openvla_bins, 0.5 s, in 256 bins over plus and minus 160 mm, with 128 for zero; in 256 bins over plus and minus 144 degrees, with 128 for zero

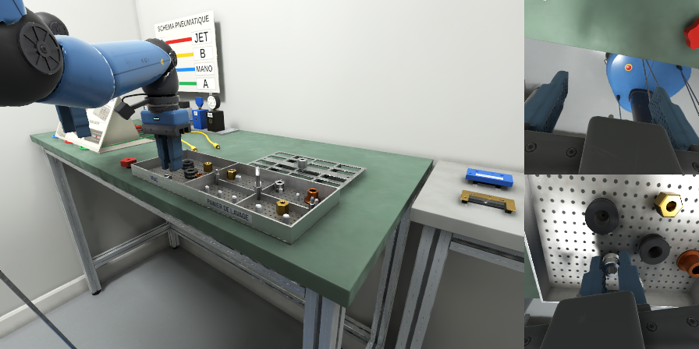R -209 -25 609, 2 93 36, 91 13 -39, 18. L -476 -114 671, 2 93 36, 77 21 -60, 94. Base. Camera 224, -2 -93 -36

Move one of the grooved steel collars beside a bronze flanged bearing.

157 110 90 128 128 128 0 128 128 128 128 128 128 255 128 128 128
